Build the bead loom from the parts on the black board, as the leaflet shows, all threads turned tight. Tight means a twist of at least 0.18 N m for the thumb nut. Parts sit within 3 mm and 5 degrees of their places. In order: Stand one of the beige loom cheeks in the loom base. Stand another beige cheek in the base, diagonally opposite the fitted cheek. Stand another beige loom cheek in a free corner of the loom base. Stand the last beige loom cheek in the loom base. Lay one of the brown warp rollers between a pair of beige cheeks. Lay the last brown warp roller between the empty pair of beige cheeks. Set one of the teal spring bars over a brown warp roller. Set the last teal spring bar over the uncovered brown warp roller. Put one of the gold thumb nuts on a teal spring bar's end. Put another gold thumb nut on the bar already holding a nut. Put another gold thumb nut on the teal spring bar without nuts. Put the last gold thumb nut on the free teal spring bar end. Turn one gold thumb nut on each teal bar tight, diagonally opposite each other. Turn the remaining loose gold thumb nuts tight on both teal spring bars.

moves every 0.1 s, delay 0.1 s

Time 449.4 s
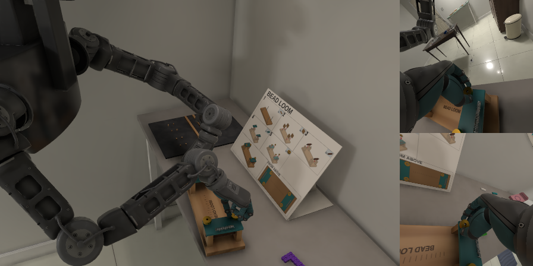C534 R527693425500600500598500480017t519529624i524561625m506562625r490543555e431658375 L494691469500600500567500574018t515471624i524438625m506437625r490457556e463640557

R500500499500492500500t502514496i498492497m499494498
R501500500500495500500t499512497i498493498m500495498
Rt498511497m500496498
R500499500t498511497i499494498m501497499
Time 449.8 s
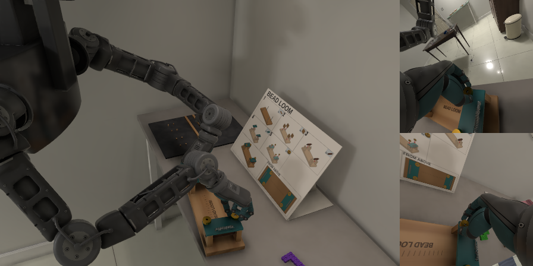C534 R527693425500600500599500488018t520529624i523561625m506562625r490543555e431658374 L494691469500600500567500574019t515472624i524438625m506437625r490457556e463640557

Rt498510497
R500500499t498508498i500496499m500497499
Rt500502500i499498500m500499500
Rt500499500i499501500m499501500
Rt500497500i499503500m500503500
Rt500495500i500505500m500505500
Rt498493500i500511500m500508500r500498504
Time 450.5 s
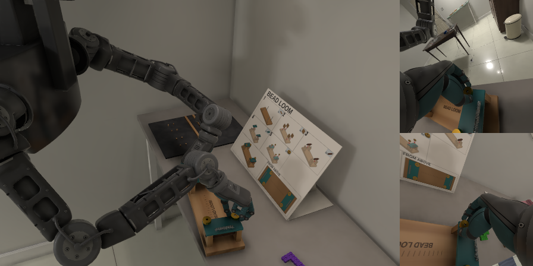C534 R527692425500600500599500487023t520526625i523563626m506564625r490543555e431658374 L494691469500600500567500574019t515472624i524438625m506437625r490457556e463640557

Rt497495500i500508500r500497506
Rt496498500m500504500r500497507
Ri501501500r500499506
Rt498501500r500500505
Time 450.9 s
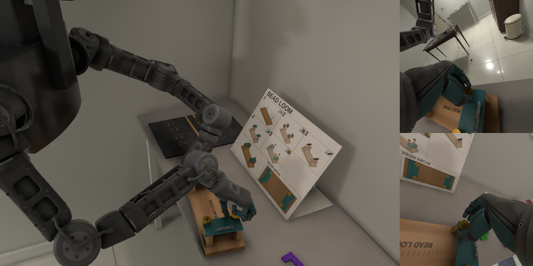C534 R527693425500600500599500487036t516521625i523572626m506571625r490540563e431658373 L494691469500600500567500574019t515472624i524438625m506437625r490457556e463640557

hold
hold
R500500501500499500500
R500500501500497500500
R500500500500493500500m501500500
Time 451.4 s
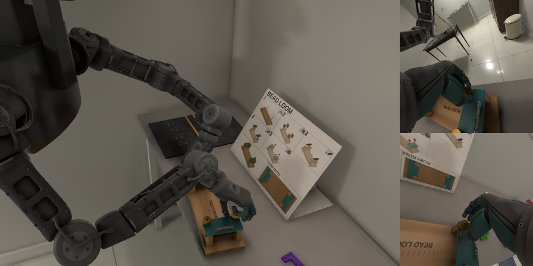C534 R527693425500600500599500489035t515522625i524572626m506571625r490540566e431658373 L494691469500600500567500574019t515472624i524438625m506437625r490457556e463640557

R500500500500489500500
R500500500500486500500
R500500500500488500500
R500500500500491500500
